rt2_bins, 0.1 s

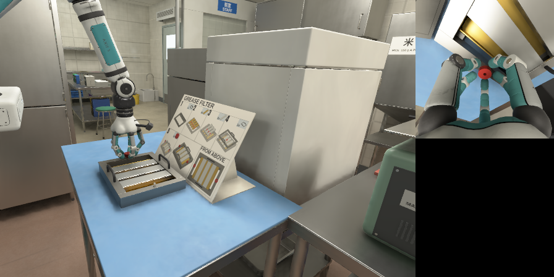R 465 0 54, 0 0 -100, -97 22 0, 35, tips 0 -25 147, 24 -8 146, 15 21 147, -15 21 146, -24 -8 146. Base. Camera 221 -859 408, 56 77 -32, 82 -58 4

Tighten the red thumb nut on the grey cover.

0 128 128 128 128 128 128 198 128 128 128 128 128 128 128 127 128 128 128 128 128 128 128 128 128 128
